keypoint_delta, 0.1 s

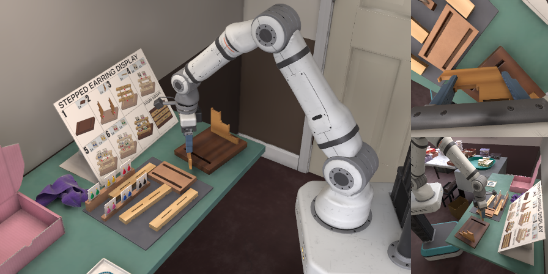R -62 1008 1315, 0 100 0, -12 0 99, 79. Base. Camera 1111, 0 60 80, 100 1 0

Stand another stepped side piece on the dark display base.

R510509521537500524463500476 B500500500
